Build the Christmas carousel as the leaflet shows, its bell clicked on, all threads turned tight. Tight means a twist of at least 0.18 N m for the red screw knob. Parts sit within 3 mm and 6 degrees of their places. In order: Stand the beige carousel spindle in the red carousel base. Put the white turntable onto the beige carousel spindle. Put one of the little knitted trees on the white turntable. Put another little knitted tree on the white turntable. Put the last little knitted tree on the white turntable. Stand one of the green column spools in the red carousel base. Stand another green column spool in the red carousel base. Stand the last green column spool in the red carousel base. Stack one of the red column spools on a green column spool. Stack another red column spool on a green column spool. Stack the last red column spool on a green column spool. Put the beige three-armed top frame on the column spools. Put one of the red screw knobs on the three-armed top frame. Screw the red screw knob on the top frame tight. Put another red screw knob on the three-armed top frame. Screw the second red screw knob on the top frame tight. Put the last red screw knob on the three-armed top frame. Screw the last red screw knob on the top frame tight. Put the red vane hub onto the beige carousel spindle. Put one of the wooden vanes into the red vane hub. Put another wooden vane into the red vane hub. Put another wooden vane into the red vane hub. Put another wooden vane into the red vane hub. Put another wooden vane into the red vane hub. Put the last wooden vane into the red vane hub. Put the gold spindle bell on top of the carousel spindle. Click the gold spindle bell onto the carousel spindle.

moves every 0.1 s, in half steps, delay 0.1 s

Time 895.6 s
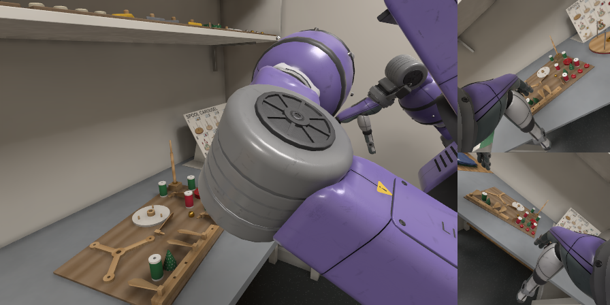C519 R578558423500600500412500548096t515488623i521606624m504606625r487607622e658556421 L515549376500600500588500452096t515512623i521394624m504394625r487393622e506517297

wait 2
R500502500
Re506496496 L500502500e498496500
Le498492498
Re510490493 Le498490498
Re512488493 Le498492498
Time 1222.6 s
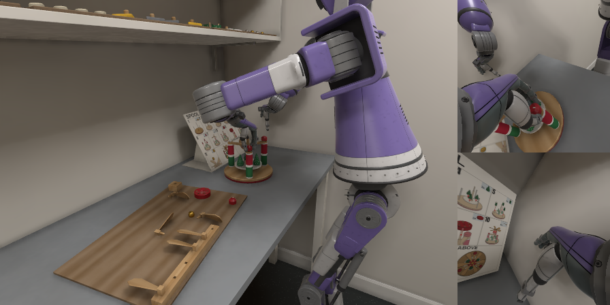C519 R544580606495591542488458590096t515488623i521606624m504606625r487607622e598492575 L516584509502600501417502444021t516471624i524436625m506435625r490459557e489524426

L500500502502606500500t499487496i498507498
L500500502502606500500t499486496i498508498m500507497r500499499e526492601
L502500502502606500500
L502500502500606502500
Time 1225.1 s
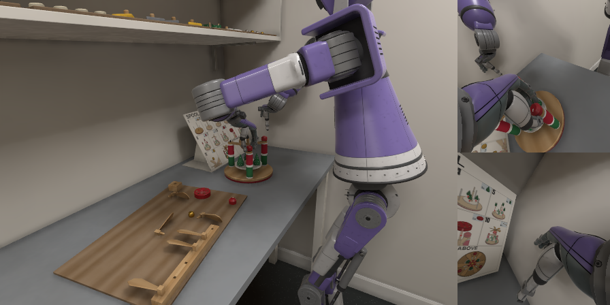C519 R544580606495591542488458590096t515488623i521606624m504606625r487607622e598491575 L516584510502600500443501418030t515475625i524431625m506431625r490459564e488522420

L504498500500420498500r500501502e515546459
L502500500500416500500e530578466
L498500500498410500500
L500502500498406500500
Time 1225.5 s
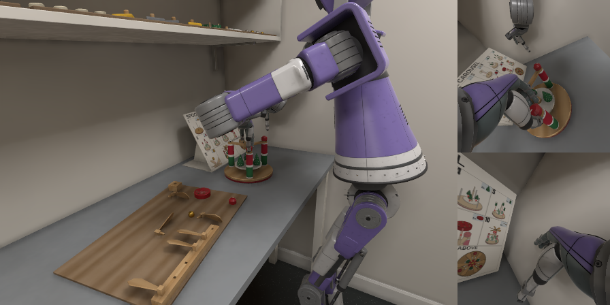C519 R544580606495591542488458590096t515488623i521606624m504606625r487607622e599492575 L516584509503600500504500400030t515475625i524431625m506430625r490460566e493534413

L500500502498406500500
L500500500498414500500
L500500500498446502500
L500500500498480502500
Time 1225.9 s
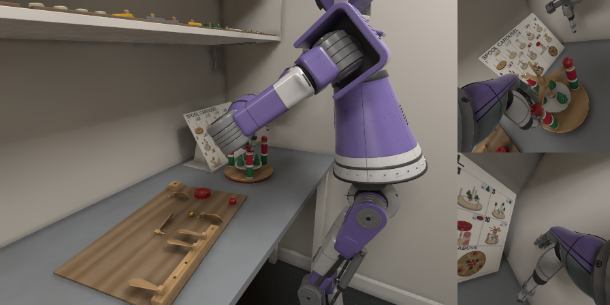C519 R544580606495591542488458590096t515488623i521606624m504606625r487607622e599492575 L516584510503600501558500418030t515475625i524431625m506430625r490460566e498544419

hold
hold
hold
L502500500500502500500t500499500i499501500
L500500500500504500500t500495500i499505500m500504500
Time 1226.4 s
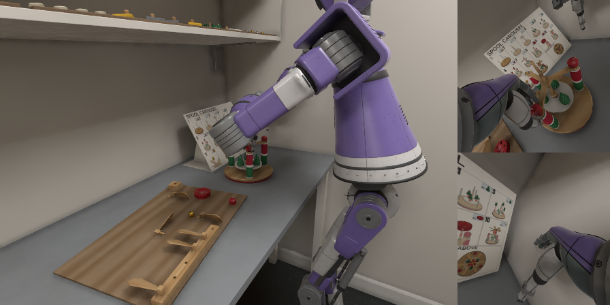C519 R544580606495591542488458590096t515488623i521606624m504606625r487607622e599492575 L516584510502600501559499419030t515475625i524431625m506430625r490460566e499545420

L500502500500508500500i500505500
L500500500500514500500t499499500m500504501
L500500500500524500500t500496499m500499500
L500502500500556500500t500490497i499503499m500502499r500500498
